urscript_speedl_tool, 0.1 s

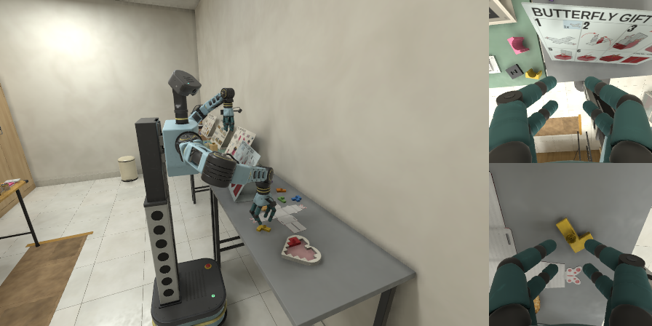R 82 568 878, 1 100 0, -89 1 -46, 34, tips 19 -25 131, 19 25 131, -19 25 131, -19 -25 131. L -104 252 1439, 0 100 0, 28 0 -96, 34, tips 19 25 131, 19 -25 131, -19 -25 131, -19 25 131. Base. Camera 615, 0 32 95, 100 0 0

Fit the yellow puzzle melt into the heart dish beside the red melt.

speedl(in_tool([0.000, 0.000, 0.000, 0.00, 0.00, 0.00]), a=5) # right
rq_move(177) # right
set_thumb([0.000, 0.000, 0.000]) # right
set_index([0.000, 0.000, 0.000]) # right
set_middle([0.000, 0.000, 0.000]) # right
set_ring([0.000, 0.000, 0.000]) # right
speedl(in_tool([0.000, 0.000, 0.000, 0.00, 0.00, 0.00]), a=5) # left
rq_move(177) # left
set_thumb([0.000, 0.000, 0.000]) # left
set_index([0.000, 0.000, 0.000]) # left
set_middle([0.000, 0.000, 0.000]) # left
set_ring([0.000, 0.000, 0.000]) # left
set_base([0.000, 0.000, 0.00])
